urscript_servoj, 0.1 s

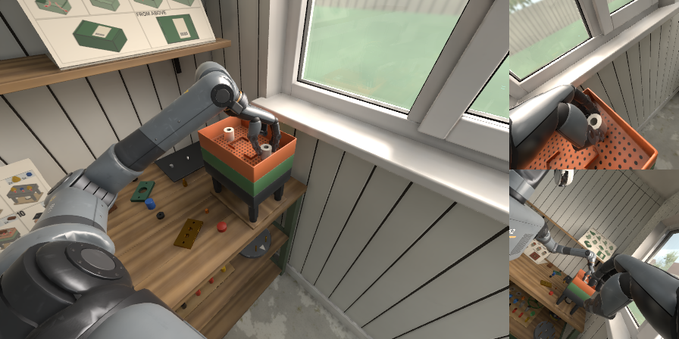R joints 9 60 41 132 137 -82 -21, 361 -205 440, 11 57 -82, 14 80 58, 24, tips 16 26 124, 25 67 124, 6 67 125, -13 40 66. L joints 24 64 -3 118 82 -80 14, 546 250 269, -9 -19 -98, -87 49 -2, 22, tips 17 -26 123, 25 -65 125, 6 -64 125, -14 -43 56. Torso joints 702. Base. Head 30 42. Camera 123 42 614, 64 37 -67, 50 -87 0
servoj([0.1612, 1.0398, 0.7199, 2.3048, 2.3878, -1.4243, -0.3657]) # right
rq_move(191) # right
set_thumb([0.016, 0.026, 0.124]) # right
set_index([0.025, 0.067, 0.124]) # right
set_middle([0.006, 0.067, 0.125]) # right
set_ring([-0.013, 0.040, 0.066]) # right
servoj([0.4270, 1.1125, -0.0586, 2.0655, 1.4388, -1.3912, 0.2492]) # left
rq_move(197) # left
set_thumb([0.017, -0.026, 0.123]) # left
set_index([0.025, -0.065, 0.125]) # left
set_middle([0.006, -0.064, 0.125]) # left
set_ring([-0.014, -0.043, 0.056]) # left
set_torso([0.702])
set_base([0.000, 0.000, 0.0000])
set_head([0.5224, 0.7326])

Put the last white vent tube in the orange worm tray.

set_thumb([0.017, 0.026, 0.124]) # right
set_index([0.025, 0.068, 0.124]) # right
set_middle([0.006, 0.066, 0.125]) # right
servoj([0.4168, 1.1090, -0.0626, 2.0671, 1.4300, -1.3822, 0.2451]) # left
rq_move(235) # left
set_thumb([0.021, -0.057, 0.112]) # left
set_index([0.024, -0.048, 0.120]) # left
set_middle([0.006, -0.048, 0.118]) # left
set_ring([-0.013, -0.043, 0.056]) # left
set_base([0.000, 0.000, -0.0004])
